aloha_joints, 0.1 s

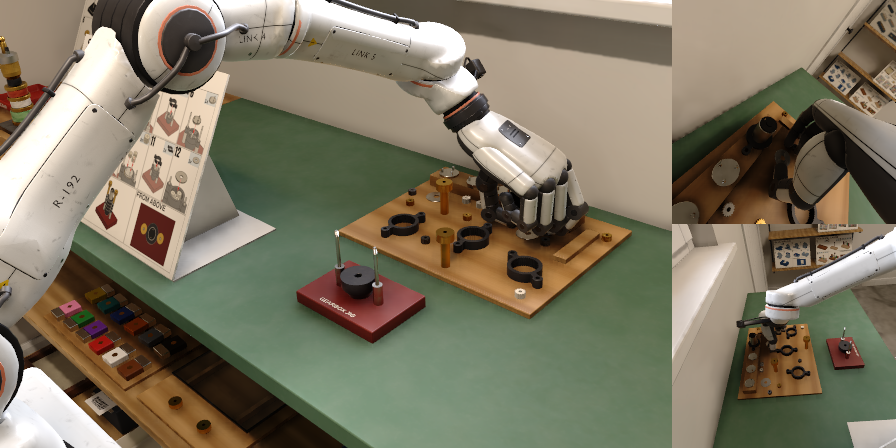R joints 1 46 68 -62 71 79, 800 -132 11, 7 1 -100, 20 -98 1, 18, tips 24 38 155, 24 94 157, 9 61 105, -14 57 93, -31 55 85. Torso joints 391. Base. Camera -20 -633 566, 58 65 -49, 71 -70 -8
[0.012, 0.798, 1.189, -1.075, 1.244, 1.380, 0.13, 0.024, 0.038, 0.155, 0.024, 0.094, 0.157, 0.009, 0.061, 0.105, -0.014, 0.057, 0.093, -0.031, 0.055, 0.085, 0.391, 0.000, 0.000, 0.000]

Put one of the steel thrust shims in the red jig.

[0.011, 0.807, 1.196, -1.076, 1.230, 1.398, 0.13, 0.024, 0.039, 0.155, 0.024, 0.094, 0.156, 0.009, 0.062, 0.105, -0.015, 0.058, 0.094, -0.030, 0.055, 0.084, 0.391, 0.000, 0.000, 0.000]
